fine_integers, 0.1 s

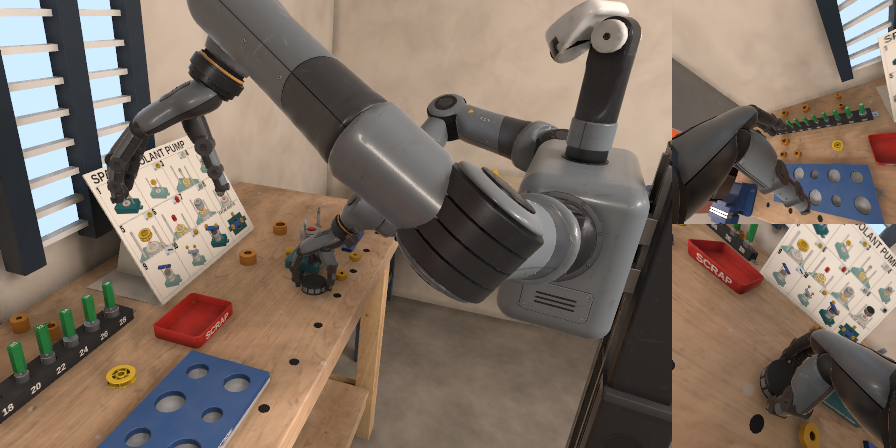R 523 12 19, 0 0 -100, 99 14 0, 50, tips 17 12 124, 27 80 124, 6 78 125, -13 42 57. L 515 416 372, 0 0 -100, -79 -61 0, 96, tips 17 13 122, 29 -106 123, 6 -107 125, -18 -107 121. Base. Camera 73 859 588, 39 -83 -41, -89 -45 5
52349,1160,1903,-20582,-23662,-26,5020,1706,1220,12357,2655,7971,12442,560,7809,12495,-1349,4213,5665,51465,41646,37175,28184,-13776,17,9600,1687,1264,12196,2906,-10597,12349,560,-10689,12459,-1799,-10703,12099,0,0,0

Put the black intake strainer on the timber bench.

52312,1126,1729,-20579,-23655,-54,3534,1809,3152,12069,2559,7217,12349,560,6619,12236,-1325,4134,5709,51439,41603,37219,28187,-13784,17,9600,1685,1263,12196,2906,-10597,12349,560,-10689,12459,-1799,-10703,12099,1,0,-1
